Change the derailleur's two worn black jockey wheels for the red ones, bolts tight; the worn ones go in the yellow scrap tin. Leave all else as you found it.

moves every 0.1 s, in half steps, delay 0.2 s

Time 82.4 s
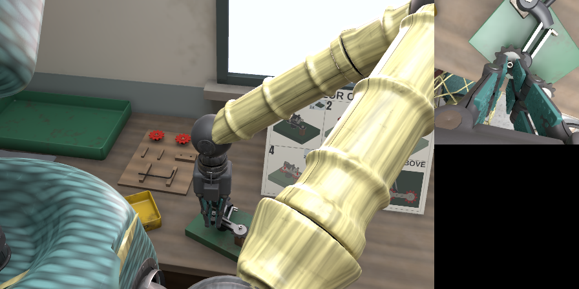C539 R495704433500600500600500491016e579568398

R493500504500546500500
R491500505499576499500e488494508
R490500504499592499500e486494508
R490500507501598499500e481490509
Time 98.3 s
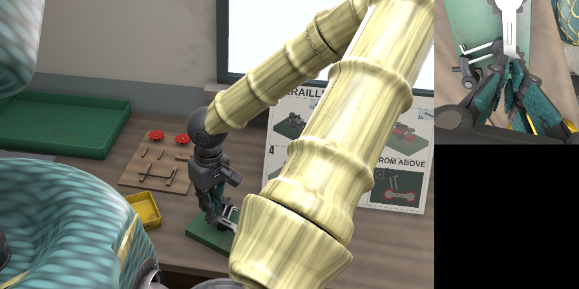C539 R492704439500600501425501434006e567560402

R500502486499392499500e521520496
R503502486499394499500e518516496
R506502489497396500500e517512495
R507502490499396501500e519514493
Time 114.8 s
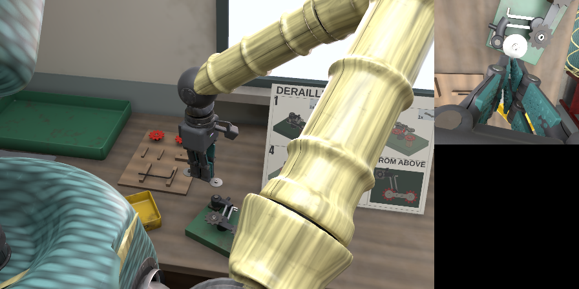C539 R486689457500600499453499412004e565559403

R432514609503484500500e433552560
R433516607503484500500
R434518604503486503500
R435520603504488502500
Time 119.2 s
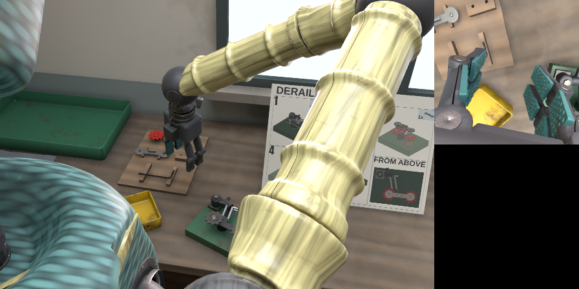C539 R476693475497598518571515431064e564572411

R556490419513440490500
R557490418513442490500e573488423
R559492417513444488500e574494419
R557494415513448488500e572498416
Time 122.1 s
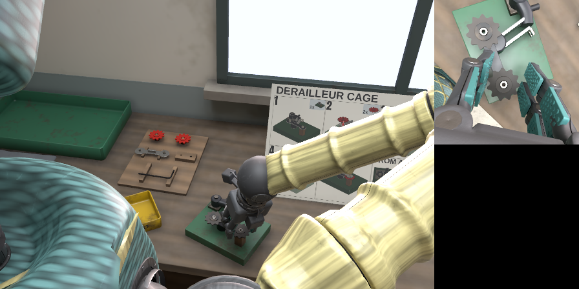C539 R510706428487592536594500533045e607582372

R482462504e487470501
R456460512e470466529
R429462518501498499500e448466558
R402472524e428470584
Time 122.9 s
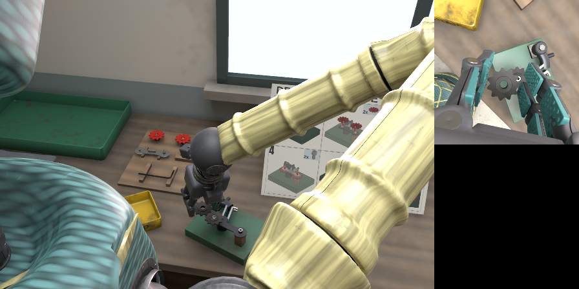C539 R485693435487592537594499535045e589570388

R385504527503496503500e402508579
R397504526e411510566
R412506523e424512553
R429506518501498501500e438512539
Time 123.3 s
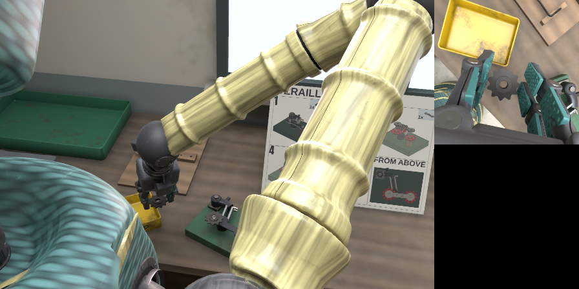C539 R459693441486592537593500537045e566569408

R443504513e451510530
R460502510
R474502505
R489502503
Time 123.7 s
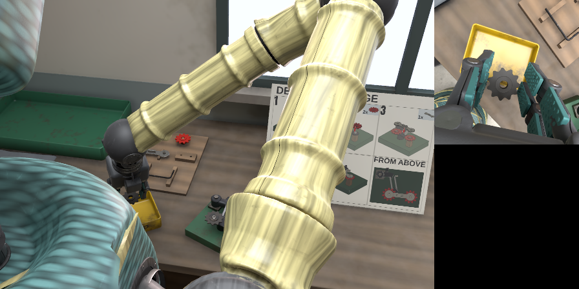C539 R444694444485592537593500538045e551571418

hold
R500500500
hold
R497502500
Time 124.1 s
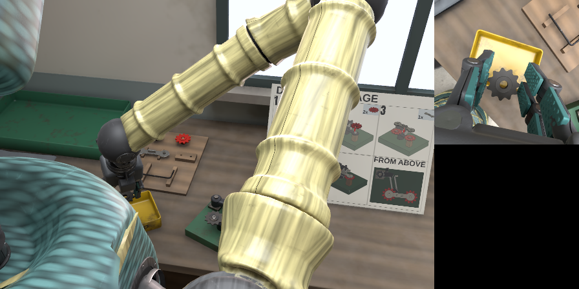C539 R442695445485591537593500538045e548572419

R490512507
R478526515
R468548522e468544530
R464564526503502500500e461562537
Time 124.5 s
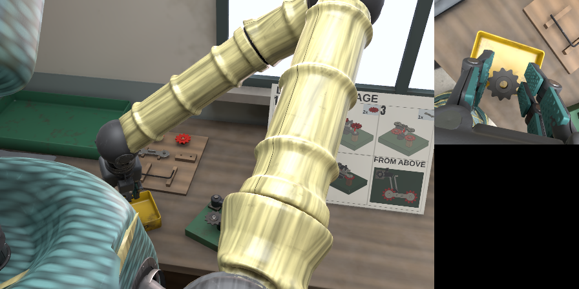C539 R440697446485592537593500538045e546573420

R471570522e464562534
R483564514e475554526
R491550505e488544517
R497536500e494534511
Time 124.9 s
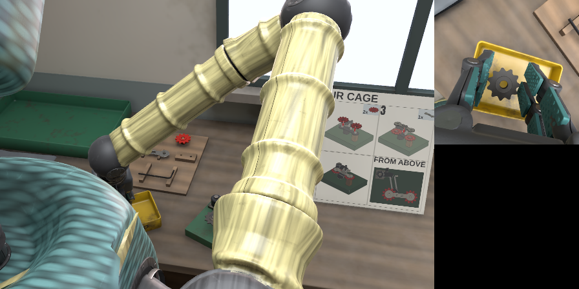C539 R434711451485591538593500537045e538584427

R499530499e497526508
R500526500500500500510e500522506
R500516500
hold
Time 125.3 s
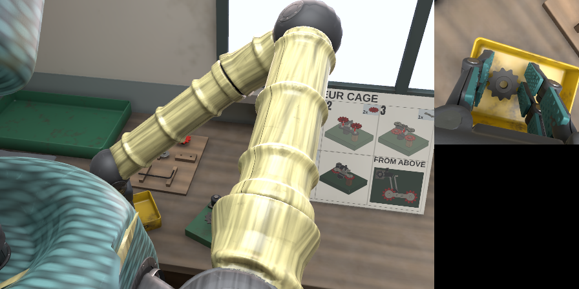C539 R433719451485591538593500537045e536592430

hold
R499496499
R500488500
R500476500
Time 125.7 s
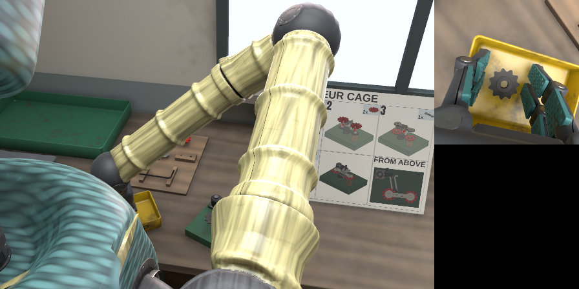C539 R433720451485591538593500537055e536594431

R500470500
R499470499e504476493
R500470500e509476492
R503470503500500500515e507476490
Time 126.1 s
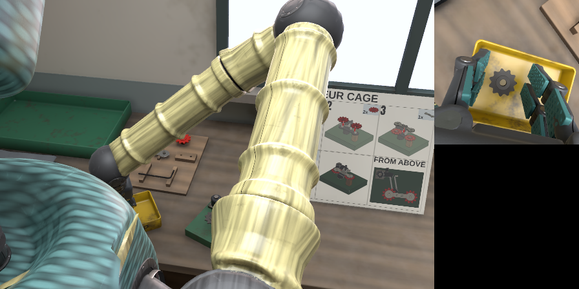C539 R433715451485591538593500537055e536589430

R507472513500502500500e510478490
R512474530e514476489
R525478556497504500500e520478486
R538484577497506500500e526486487
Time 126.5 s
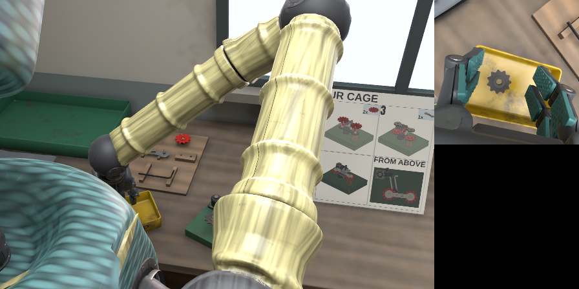C539 R434709452485591538593500536068e538584428

R546486597500508500500e524492488
R551488609500510500500e521498491
R554492612499512499500e517504495
R554496612499512499500e513510499
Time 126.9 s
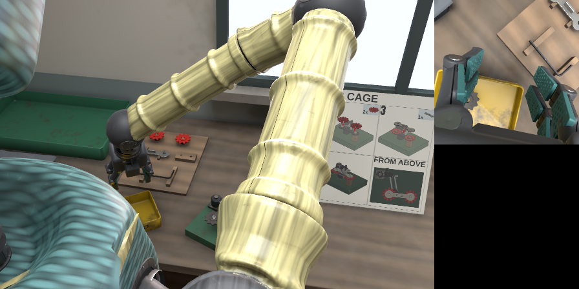C539 R443705472487592538595500532070e543581425

R554498612500512500500e508518503
R554496612500512500500e507522504
R552498610501512499500e504528507
R551500606501510499500e501534510
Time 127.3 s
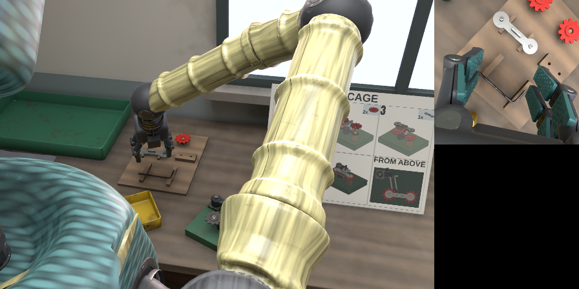C539 R455704497491592537597500523070e546583425

R544500596501508499500e494530511
R539500582503508500500e494530511
R531500564503506500500
R524502552
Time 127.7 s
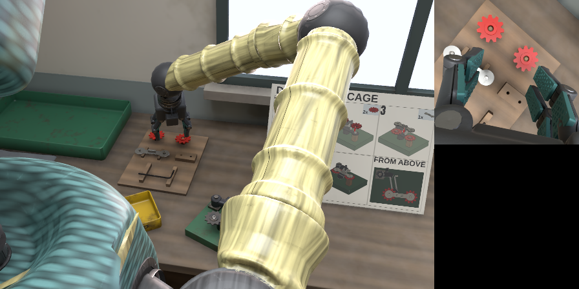C539 R466704519494593537599500516070e546590427

R516500537501502499500
R511500523
R504500510
hold
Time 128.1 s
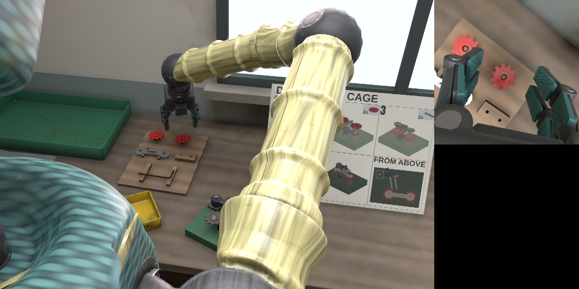C539 R471704530495592538599500513070e544595428

hold
hold
hold
R500512500500500500494
R500526500e497520506
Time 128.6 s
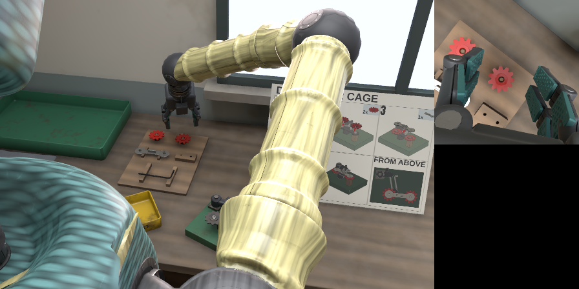C539 R471704530495592538599500513070e544595428

R499536501e497526506
R499538501e496526507
R499536499
R501530499
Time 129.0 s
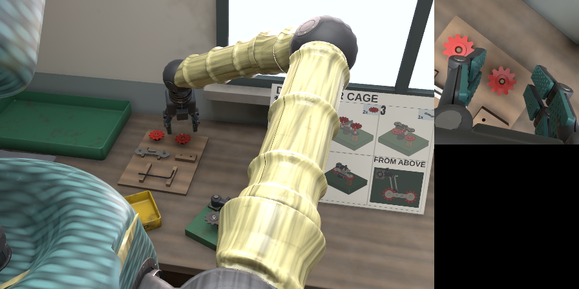C539 R471710531495592538599500513064e544599429

R500522500
R500516500500502500460
R500508500500500500460
R500502500500500500460
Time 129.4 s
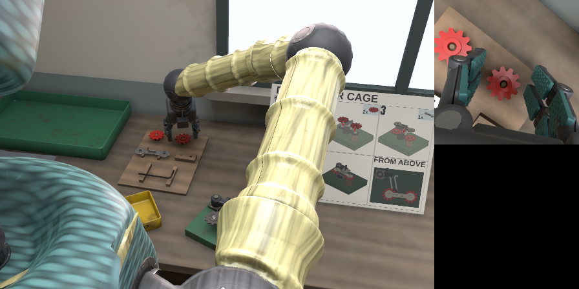C539 R471716530495592538599500513064e542602430

R500500500500500500460
R499498499500500500490
R499486499500500500490
R500474500500500500490
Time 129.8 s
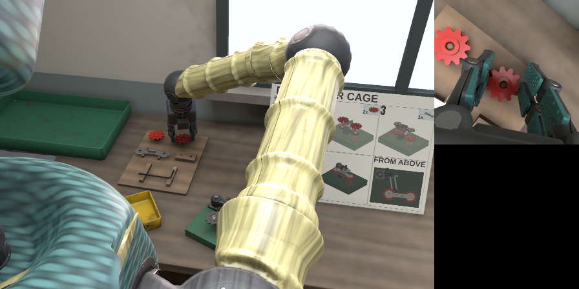C539 R471717531495592538599500513044e542603431

R502464496e516484491
R505458487e522478488
R514452465500498500500
R521444441500496500500
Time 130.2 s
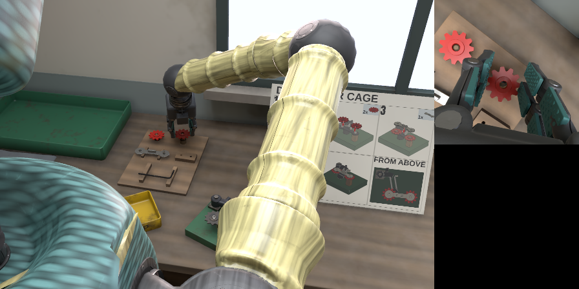C539 R471711530495592538599500513044e543600430

R532446415499494501500e565438455
R538454398497494500500e575440445
R544464389497494500500e577446441
R544470387497494500500e577454438
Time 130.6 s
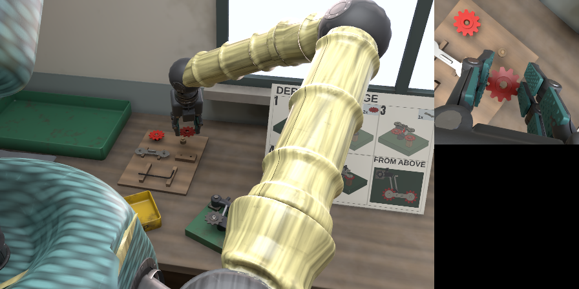C539 R477700515494592539599500516044e554588423

R541476384497494500500e575464437
R541478384497492500500e572468434
R544482384497492500500e571472430
R546486382497492500500e571480427
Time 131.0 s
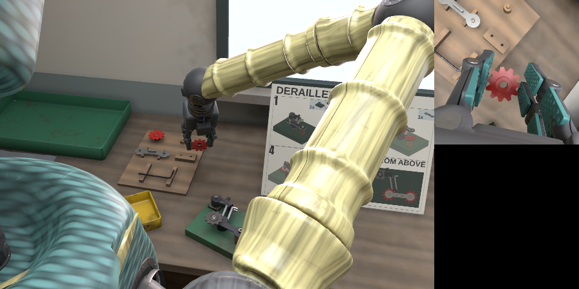C539 R486693490492592538598500521044e571578409

R544488381497492500500e571486424
R543492382497494500500e570492423
R543496382499494499500e567500420
R544502384499494499500e569508416
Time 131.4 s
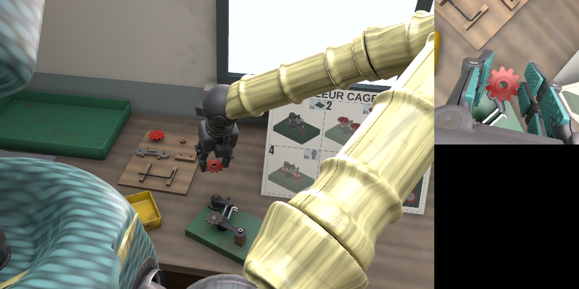C539 R495690467490592538597500526044e587573392

R541508389497494500500e564516420
R537518399497494500500e560524427
R529532417499496499500e545532446
R521542441499498499500e535536467
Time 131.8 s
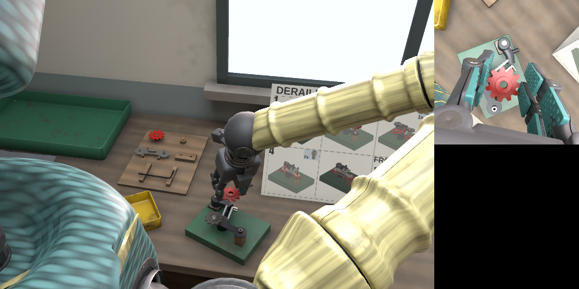C539 R504690442488592537595500530044e602575374

R512542466499498499500
R505538485
R499530496
R499522499
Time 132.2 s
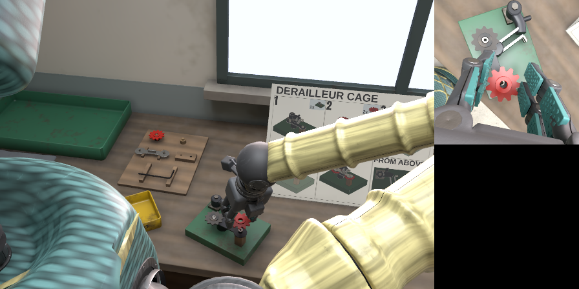C539 R510699428488592536594500533044e610582366

R500512500
hold
hold
hold
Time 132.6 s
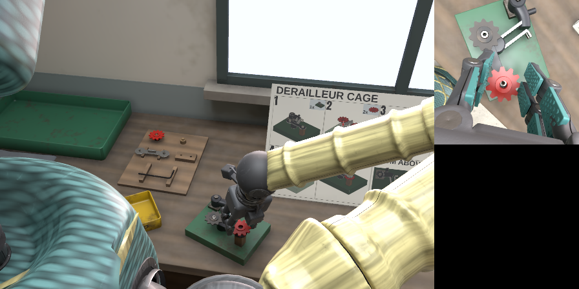C539 R510703428488592536595500533044e610585368

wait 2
R499502501
R499504501
R499504501
R500506500
R500508500
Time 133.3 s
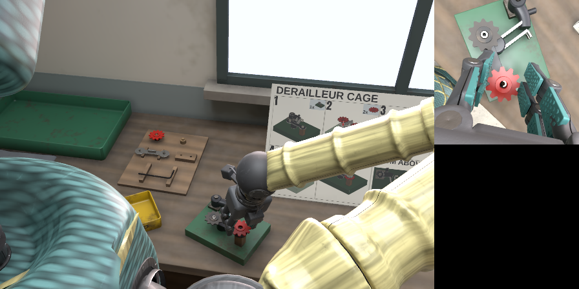C539 R510704428488592536595500533044e610585369

R499508501
R499508501
R500506500
R500506500
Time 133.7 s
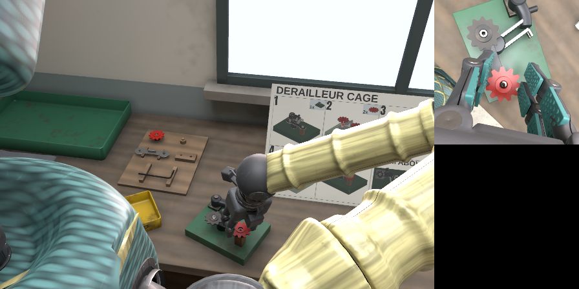C539 R510706428488592536594499533044e610586370

R500506500
R500500500
hold
hold
hold
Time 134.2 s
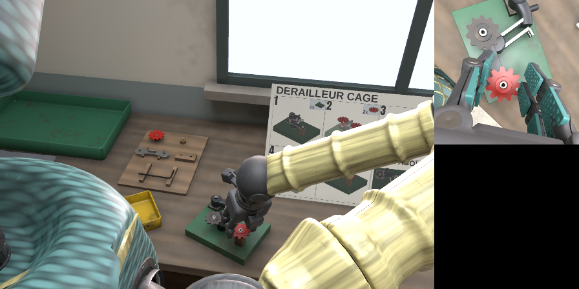C539 R510706428488592536594499533044e610587370

hold
hold
R497500500500500500519
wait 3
R500498500
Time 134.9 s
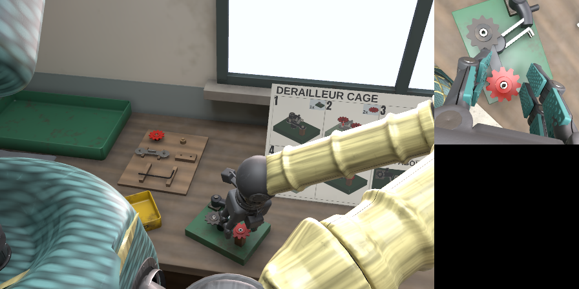C539 R510707428488592536594500533060e609587370

R500488500
R500476500499502501500
R497474500496512501500
R496476501493526501500
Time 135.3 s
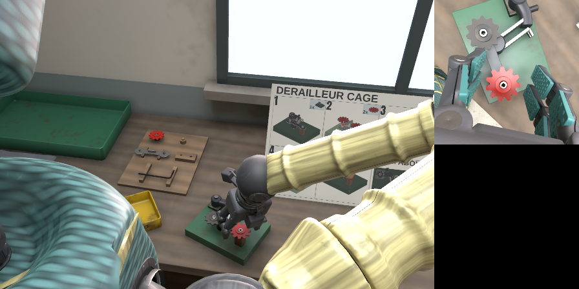C539 R510706428488592536594500533064e610586370

R490478507487546501500e482486528
R488476511483560502500
R486480511484568501500
R483482511487570498500e456482555
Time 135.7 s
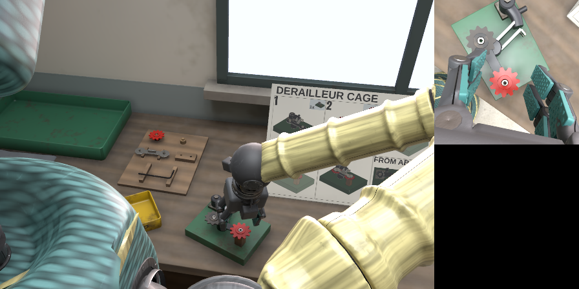C539 R509701429492594534598502518064e607582371

R483484511490570498500e455486554
R483486511493572496500e453484555
R484486509496572493500e446484557
R483486511497572491500e446484554
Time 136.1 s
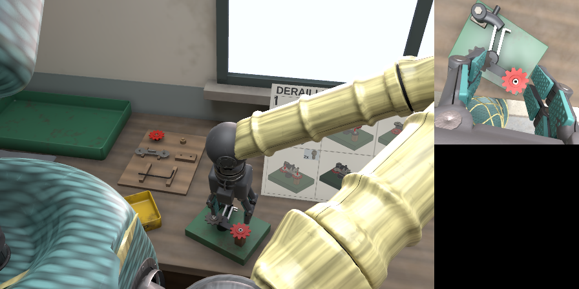C539 R506696431507597523592502460064e598578383

R481486512500572492500e442484552
R481488512503570489500e439484552
R480490514506568486500e434486552
R477494514507566485500e435490551
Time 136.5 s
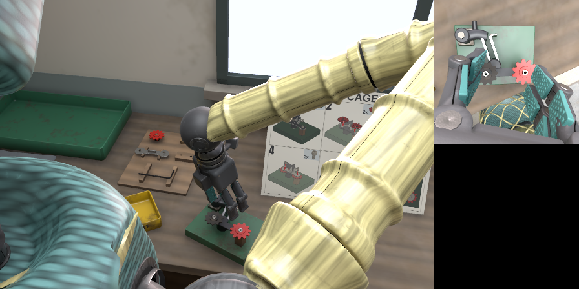C539 R502693434523597512556497417064e586575394

R481504509507554487500e447500542
R490514507507538490500
R497520503503520494500
R499518501
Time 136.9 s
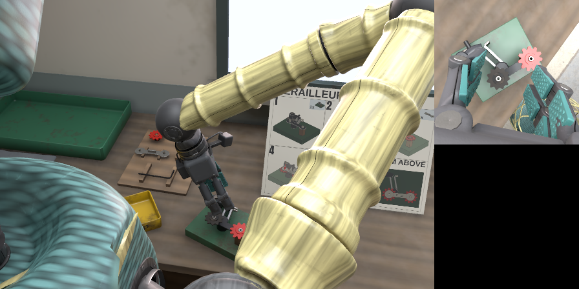C539 R497692436536593503511499401064e573573405

R500510500
hold
hold
hold
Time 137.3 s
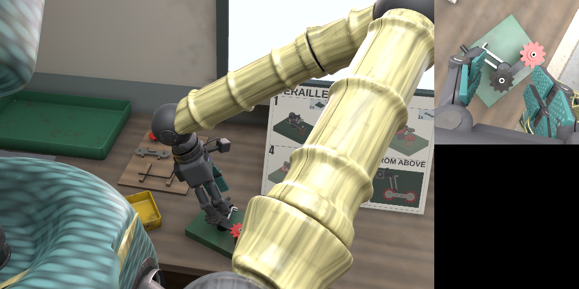C539 R497695437538592500502500400064e570574408

R497516500
R499534499e494522514
R500542500e495528515
R500540500e495528515
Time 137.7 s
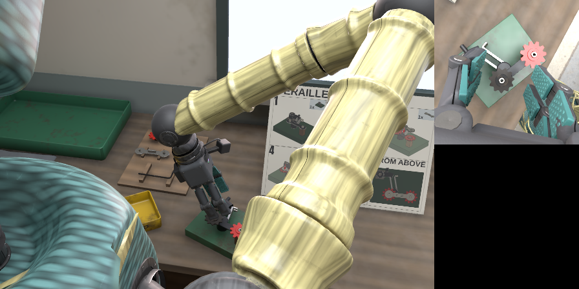C539 R497697437538592501502500400064e569575409

R499530499
R497522497500500500460
R499512499503500500460
R500502500501500501460
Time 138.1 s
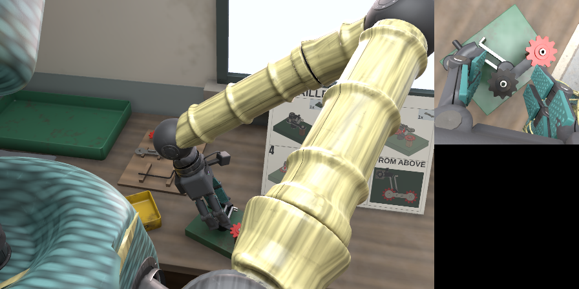C539 R497705437538592500502499400064e568581412

R500498500500500500460
R500498500500500500490
R500488500500500500490
R497474500500498500490
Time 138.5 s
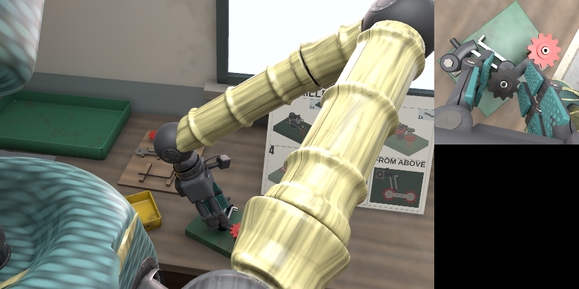C539 R497707436538592501502500400045e568581412

R489470500497490503500e505486490
R477472502496478504500e504490493
R460476507494462508500e496490498
R440478510493448513500e491492503
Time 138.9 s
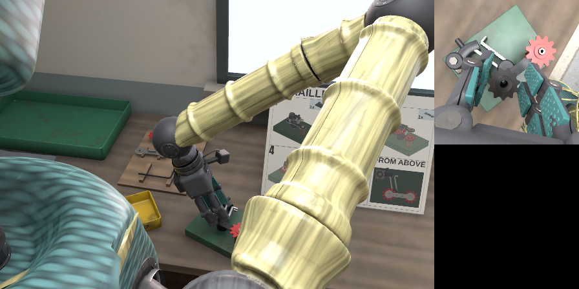C539 R496702436537593502506500400045e568579411

R432484510494436514500e491496505
R430488511495430515500e491500505
R432492510497426514500e491502505
R433492508500426511500e491502505
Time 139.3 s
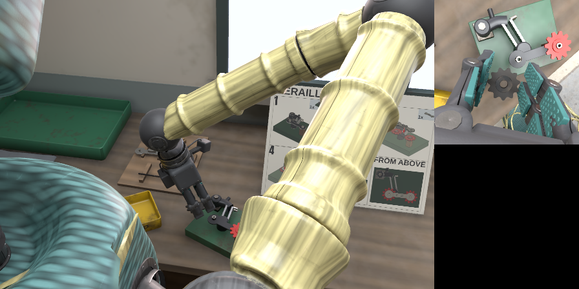C539 R484698438528596510543497410045e566577411

R436494508503426509500e490502507
R436494508507424507500e490502507
R435496510510426505500e484500509
R433498508511428503500e478498512
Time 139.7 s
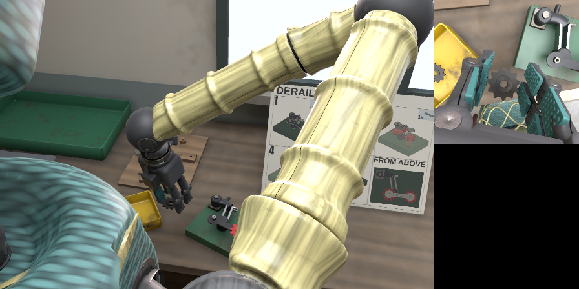C539 R470696441512597520585500447045e564577413

R433498508514430500500e474496513
R433496508517434500500e470496515
R439498508516446499500e470496515
R446498507513458499500e470496515
